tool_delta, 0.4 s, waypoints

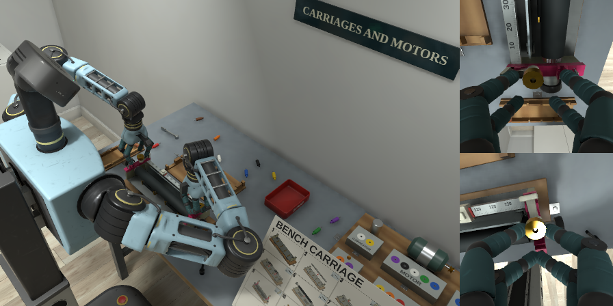R -83 929 789, -7 100 -5, 58 0 -81, 17, tips 20 -17 130, 19 16 130, -19 5 126, -19 -4 126. L -306 928 1035, -6 100 6, -73 0 -68, 47, tips 20 35 132, 19 -28 131, -19 -24 131, -19 25 131. Base. Camera 1039, 2 66 75, 100 -3 0

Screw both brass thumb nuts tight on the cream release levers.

R501501498500500501485t500540473i499449445m500460457r500540457 L499496500501500499483t498477495i500503500m500500500r500500500 B500500500
